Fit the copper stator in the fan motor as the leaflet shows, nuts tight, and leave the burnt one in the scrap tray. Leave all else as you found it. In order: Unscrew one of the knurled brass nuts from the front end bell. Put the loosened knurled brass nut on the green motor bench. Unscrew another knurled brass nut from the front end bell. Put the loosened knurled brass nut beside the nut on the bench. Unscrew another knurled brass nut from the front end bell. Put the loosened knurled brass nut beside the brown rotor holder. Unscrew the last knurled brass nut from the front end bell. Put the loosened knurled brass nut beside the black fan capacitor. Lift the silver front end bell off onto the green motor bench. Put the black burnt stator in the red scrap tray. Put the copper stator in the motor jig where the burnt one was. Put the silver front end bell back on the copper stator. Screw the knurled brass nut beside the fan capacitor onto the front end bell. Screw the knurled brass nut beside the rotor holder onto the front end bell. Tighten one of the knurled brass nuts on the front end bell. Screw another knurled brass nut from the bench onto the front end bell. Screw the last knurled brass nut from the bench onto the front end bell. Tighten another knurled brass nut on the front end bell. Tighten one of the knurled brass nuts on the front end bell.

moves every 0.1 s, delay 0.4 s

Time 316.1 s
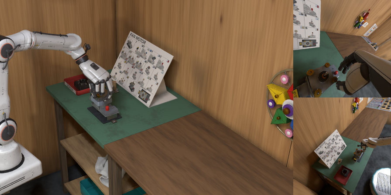C530 R449768730500600500590500456041t517533677i534595678m509595678r486557594l470555585e358675660

R512499504t503509499
R515499500t503511499
R512499494t502513498
R507499490t500513498
R499499487t497510498
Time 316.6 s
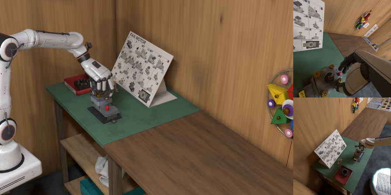C530 R451768736500600500590500456044t519530677i534595678m509595678r486557594l470555585e361677665

R493499487t495506499
R491499486t491503499
R489499488t488496501
R486501493t490491502
R485500498t492487503
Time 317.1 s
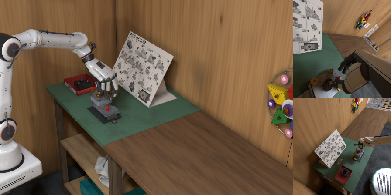C530 R456768734500600500590500456032t529542676i534595678m509595678r486557594l470555585e362677665

R488500503t496485502
R494500507t500488502
R501500509t504496500
R506499509t505501500
R508500508t504503500
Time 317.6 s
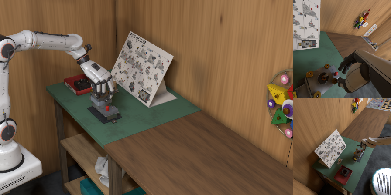C530 R450768730500600500590500456028t517545675i534595678m509595678r486557594l470555585e358675661

R510499507t506506500
R513499504t507509499
R515499500t506512499
R512499495t503514498
R507499490t500512498
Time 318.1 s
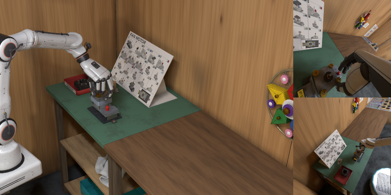C530 R450768735500600500590500456043t516531677i534595678m509595678r486557594l470555585e360676664

R499499488t498507498
R493499487t495504499
R491499487t491501499
R489499488t489495501
R486501493t490490502
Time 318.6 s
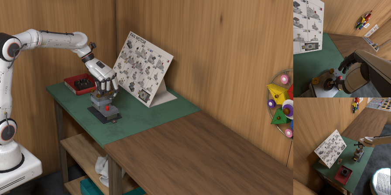C530 R456768735500600500590500456034t527540677i534595678m509595678r486557594l470555585e363677666

R485500498t491486503
R487500504t495483503
R493500507t500487502
R501500508t503497501
R506499509t505502500
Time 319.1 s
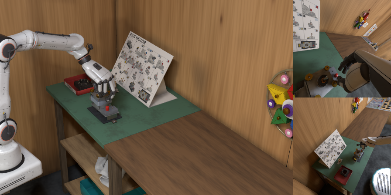C530 R452768730500600500590500456023t521551674i534595678m509595678r486557594l470555585e359676661

R505500505t504504500
Rt505505499
Rt506507499
Rt506508499
R502499500t507509499
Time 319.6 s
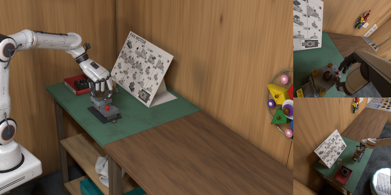C530 R450768734500600500590500456041t517533677i534595678m509595678r486557594l470555585e360676663

R504499502t507510499
R507499505t507511499
R512499505t506513498
R515499501t503514498
R514499496t500513498
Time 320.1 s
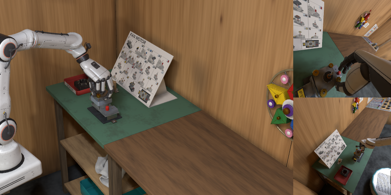C530 R450769734500600500590500456041t519532677i534595678m509595678r486557594l470555585e360676664

R509499491t498511498
R501499489t497500500
R495499489t497493501
R492500489t496491501
R490500490t493489502
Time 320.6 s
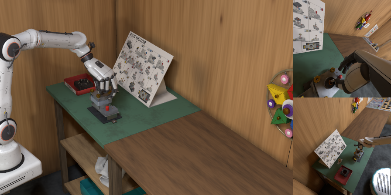C530 R455768736500600500590500456030t526544676i534595678m509595678r486557594l470555585e363677667

R486500492t491486502
R483501495t490483503
R483501500t489478503
R487504505t489474504
R494504510t492471505
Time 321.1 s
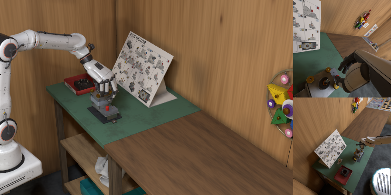C530 R454768731500600501590500456025t528549674i534595678m509595678r486557594l470555585e360676663

R500504511t495469505
R500505510t499466505
Rt504465505
Rt509467505
Rt508493501
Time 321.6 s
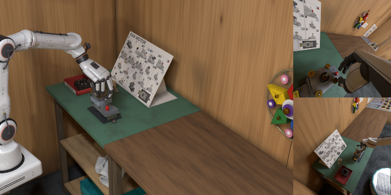C530 R450767731501600500590499456022t517551673i534595678m509595678r486557594l470555585e359676661

Rt504516499
R500498499t502521498
Rt501516499
R501498499t501509499
Rt501509499
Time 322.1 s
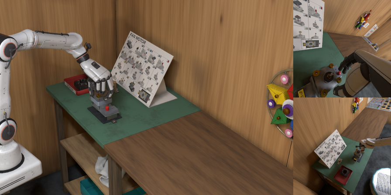C530 R450769734500600500590500456058t519516678i534595678m509595678r486557594l470555585e360676664

Rt501510498
Rt501512498
Rt501513498
R503498499t501514498
R506498502t502515497
R510498504t502516497
R515498502t503517497
R517498498t503518497
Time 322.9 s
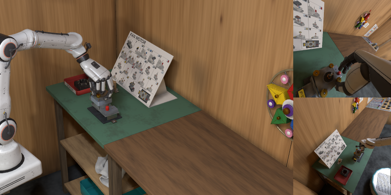C530 R450768734500600500590500456042t521532677i534595678m509595678r486557594l470555585e360676664

R514499493t503521496
R510499489t501523495
R499500487t497507498
R493498489t498493502
R491499490t498488503
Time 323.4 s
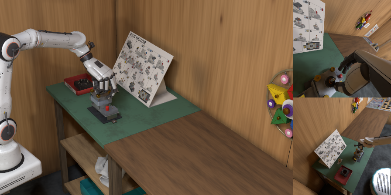C530 R455768736500600500590500456038t525536677i534595678m509595678r486557594l470555585e362677666

R491499492t498488503
R487501494t497486503
R484502498t494483503
R485503503t492479503
R490503508t493475504
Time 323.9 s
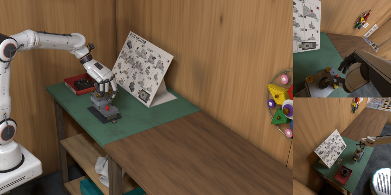C530 R454768731500600501590500456025t525549674i534595678m509595678r486557594l470555585e360676663

R497504511t494470505
R500504511t496465506
R499504509t500462506
Rt504460507
Rt507458507
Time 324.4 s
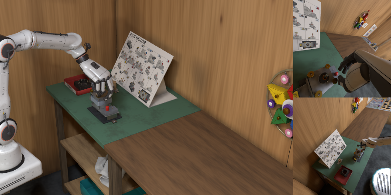C530 R451767731501600500590499456018t520555672i534595678m509595678r486557594l470555585e358675661

Rt510455506
R493505504t512453505
R497504500t514452505
R500503496t516451505
R502500494t516453503
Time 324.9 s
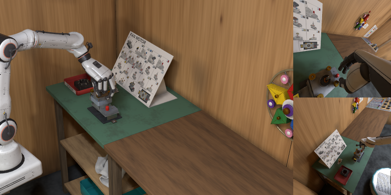C530 R453767732501600500590499457023t513551673i534595678m509595678r486557594l470555585e360676663

R501496495t515456502
R499491499
R495487504501500500500t510465500
R492490508501496500500t508470499
R494496505500491500500t493521500
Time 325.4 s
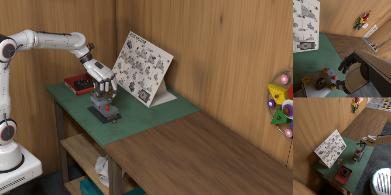C530 R455766728500600500590500457038t522535677i534595678m509595678r486557594l470555585e360676662

R493500504500487500500t490534499
R492500504500484499500t491531498
R491499505500482499500t496516498
R491499505501482499500
R491499505501482499500
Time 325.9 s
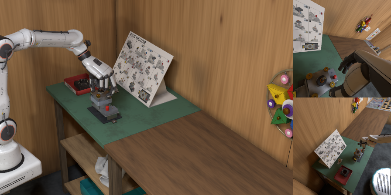C530 R453763731501600500594499465060t527514679i534595678m509595678r486557594l470555585e358675659

R491500505501482499500
R491500505501483499500
R492502505501484499500
R495510503500489500500
R497517501500495500500
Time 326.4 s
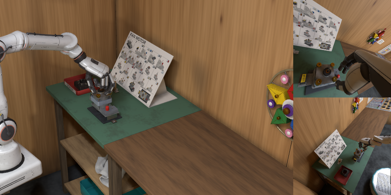C530 R449763734502600500600497498036t521537676i534595678m509595678r486557594l470555585e352674652

R499513500
R499504499501500500500
R500499499
R500499499
hold
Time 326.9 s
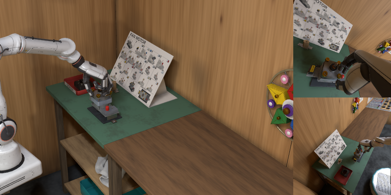C530 R446768736503600500598497519036t521537676i534595678m509595678r486557594l470555585e349674648

hold
R499500500
R499501500
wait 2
Rt500499500
Rt500503500i500495500m500495500
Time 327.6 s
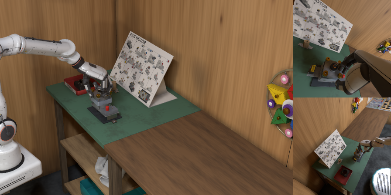C530 R445768736503600501598497519036t521537676i534595678m509595678r486557594l470555585e349674648

Rt500504500
Rt500504500i500495500m500495500
Rt500504500i500495500m500495500
Rt500504500i500495500m500495500
Rt500504500i500495500m500495500
Rt500504500i500495500m500495500
Rt500504500i500495500m499500500
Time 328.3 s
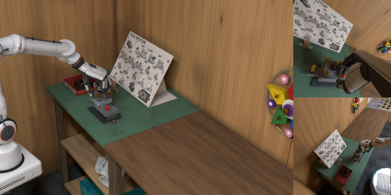C530 R445768736503600501598497519028t521541676i534590678m509590678r486557594l470555585e349674648

Rt500504500i500494500m500501499
Rt500504500i499500499
Rt499504500i499501499
Rt499500500i499496499
Rt501512496i498488498m499493498r500500498l500501498
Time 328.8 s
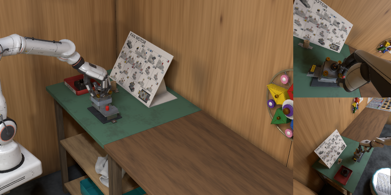C530 R446768736503600501598497519016t522547677i534583678m509585679r486557594l470555585e349674648

Rt502522492i497484495m499489495r500500496l501500496
Rt502519493i498487495m499491496r500500496l501501496
Rt502522492i497486494m500491496r500500496l501501496
R500500499500505500500t502524491i497484494m500490496r500500496l501501496
R500500499500513500500t503527489i496483494m500488495r500501496
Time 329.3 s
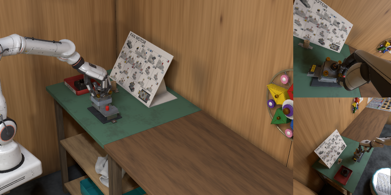C530 R445768736503600501598497519012t521550676i534582679m509585677r486557593l470556584e349674648

R500500499500518500500t503531487i496481493m499487494r500501496l500501497
R500500499500519500500r500501496l500501497
R500501499500519500500t505530488r499501496l500501497
R500501498499519500500r499501497l500501497
R500501498499519501500
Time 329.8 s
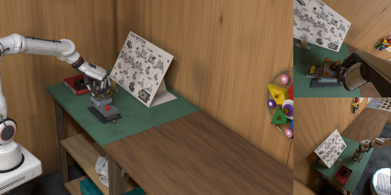C530 R445769736503600501599497510008t521552676i534581678m509583677r486557586l471557577e350674650

R500501498499520501500t508529488r500502498l500501499
R499501497499520501500
R499501497499520501500t511529488m500486494r500502499
R499501497500520501500
R498501497500520501500
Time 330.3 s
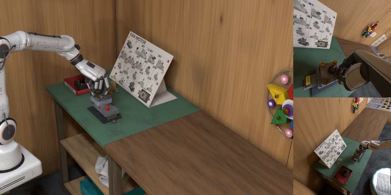C530 R445769737504600500596496474006t517553675i535579678m508583677r486558581l469559573e355675658

R498501497499517501500
R498501497499511501500t512529488m498485493r499501499
R498501496499508501500
R500499498500498500500
hold
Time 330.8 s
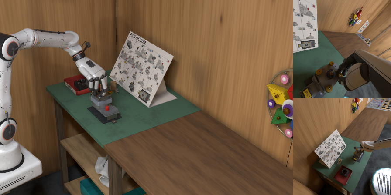C530 R445768737503600499581497441006t517554675i535579678m509584677r486561580l469559573e361677668

R499499498t513529488i495483493
hold
hold
Rt508516494i497490496m500492496
R499498498t501502500i500499500m500499500
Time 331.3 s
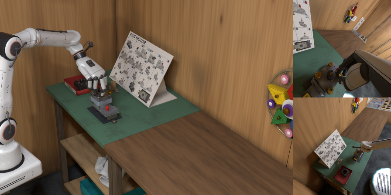C530 R445768737504600498577496436006t518554675i535579678m508583677r485561580l469559573e363678671

Rt500499500i500501500m500501500
R500498497t500499500i500501500m500501500
R500498497t501499499i500502499m500502499
R500498496500499500500t501498500i500502500m500502500
R500498497500493501500t502492500i500511499m500508500r500499502l500499502
R500498498500486501500t503489501i500512499m501507501r500499505l501497507
R500498498500483501500t503492501i498509500m501504501r500498505l500498505
R499498499501483500500t502497501i499502501m501500501r500498509l501498507
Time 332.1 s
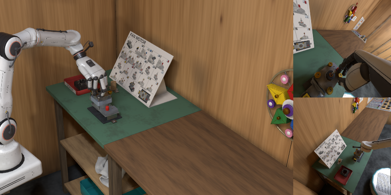C530 R445768737504600498577496436012t518551675i535583678m508586677r485561580l469559573e363678670

R499499499501484500500i499498500l501499506
R499499498500484499500i500498500r500501505l502498504
R500499498500484499500r500500503l501500502
R500499499501484500500l500500501
R500499499501484500500l500500501
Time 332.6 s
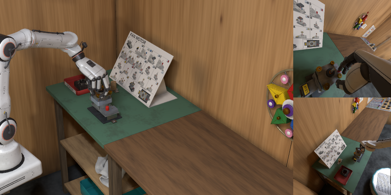C530 R445768736503600499591497458031t521540676i534594678m509592678r486558589l469556581e359676664

R500498498501483500500r500499501
R499498498501483500500r500499501
R500499498501484499500
R500500499501484499500
R500500499501485500500
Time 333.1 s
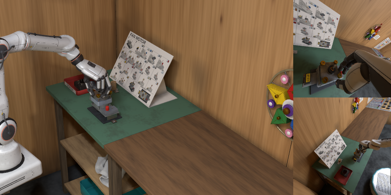C530 R445768736503600499599497488030t521541676i534592678m509592678r486558593l469555584e354674655

R500500499500491500500
hold
hold
R499500499501500500500t500502500i500497500m500497500
Rt500505500i500495500m500495500
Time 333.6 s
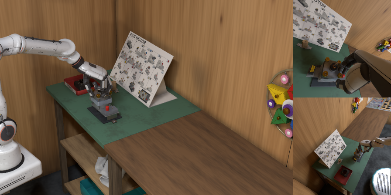C530 R446768736503600501598497518030t521541676i534592678m509592678r486557594l469555584e349674649

R500499499i500495500m500495500
Rt500504500i500494500m500495500
Rt500504500i500494500m500495500
Rt500504500i500494500m500495500
Rt500504500i500499500m500495500
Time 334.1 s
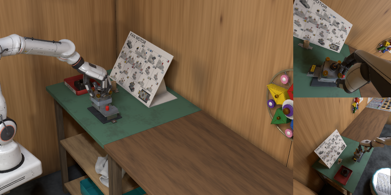C530 R445768736503600501598497518023t521544677i534589678m509588678r486557594l469555584e349674648

Rt500504500m500499499
Rt500504500m500500499
Rt500506498i499493498m500495498
Rt502517494i497487496m499488496r500501496l501501497
Rt502522491i497485495m499486494r500500496l501501496
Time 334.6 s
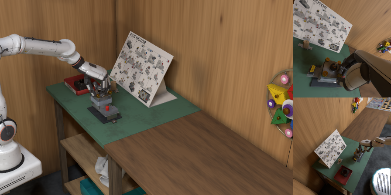C530 R446768736503600501598496518012t522549677i534584679m509582679r486557594l469555584e349674648

Rt503523491i497486495m499487494r500500496
Rt503526490i497485494m499486493r500500496l501501496
R499503499500502500500t503518493i498489496m499489494r500500496
R499504499499508501500t502514495m499489495r500501496l501501497
R499505499499515501500t502515494i498492497m499488494r500501496l500501497
R499505499499519501500t503515494l500501497
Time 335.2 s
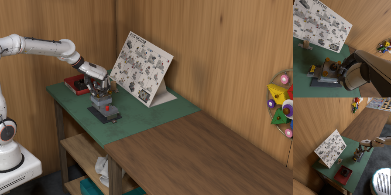C530 R446767736504600501598496519003t521556675i534579677m509580678r486557590l470556581e349674648

R499505498500520500500t504516493i498492497r500501497
R499505498499520501500
R499506498499520501500t505518492i498491496m500486493r499502498l500501499
R499506497499515501500
R498506497499510501500t507520491i497491496m500485492r499502498l500501499
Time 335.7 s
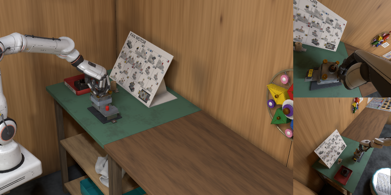C530 R446767736504600501600496500000t519561673i533575676m508580678r486558584l470558575e351674651

R498506497499508501500
R498505497500508501500t507521491m499483492l500500499
R498505496500508502500
R498505496499508502500
R500499499500499500500
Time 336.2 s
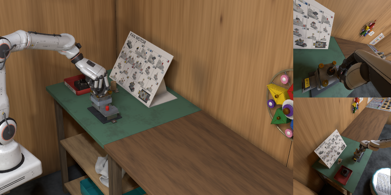C530 R446767736504600500596496472000t517561673i534574676m509581678r485560581l469559574e355675658

hold
hold
hold
hold
Rt508520491r500500499
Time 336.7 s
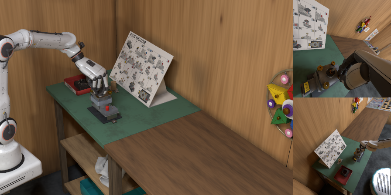C530 R446767737504600499593496464000t517562673i533574676m508581678r485561580l468559573e357675660

Rt507511496i498497498m500490495r500499502l501499502
Rt505493501i501509501m501502498r500498506l502497507
R499500498t505481504i502516502m501510500r500499508l501498507
Rt505478505i502518503m501511501r500499506l500499504
R499503498500499500500t502479504i500511502l500500502
R500502499500493500500t500493501i499504500m500503500r500500503l501500502
R500500499499486501500t499500500i499500500r500500503l501500502
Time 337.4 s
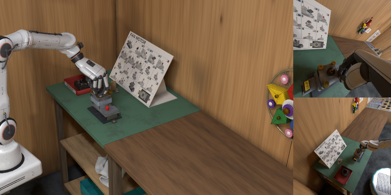C530 R446767736504600500594496466000t519560672i533578676m509582676r486559585l469557577e357675660

R500498498499483500500r500500503l501500502
R500498498500482500500l500500502
R499499498501483500500r500499502
R500500498501483500500l501499502
R500501499501483499500l501499501
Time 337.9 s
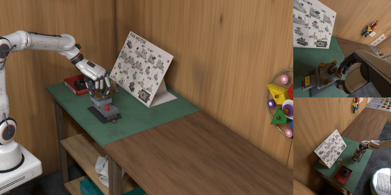C530 R446768736503600499598497479032t522539677i534592678m509593678r486559591l469556582e355675658

R500501499501484499500r500499501
R500500499501490500500
hold
hold
R499500499
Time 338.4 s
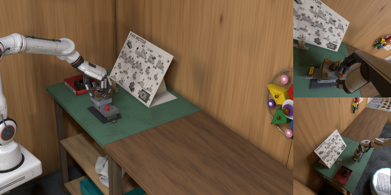C530 R445768736504600500599496512031t521540677i534592678m509593677r486558593l470555584e350674650

Rt500504500i500496500m500498501
Rt500506500i500494500m500496501
Rt500506500i500494500m500495500
Rt500505500i500494500m500494500
Rt500505500i500494500m500494500
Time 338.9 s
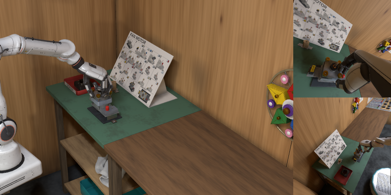C530 R445768736504600501598496518030t521540677i534592678m509593678r486557594l470555584e349674648

Rt500505500i500493500m500494500
Rt500505499i499499499m500494499
Rt500506498i499495498m500496498
Rt502518494i498489496m499491496r500501496l500501497
Rt502524491i497485495m499488494r500500496l501501496
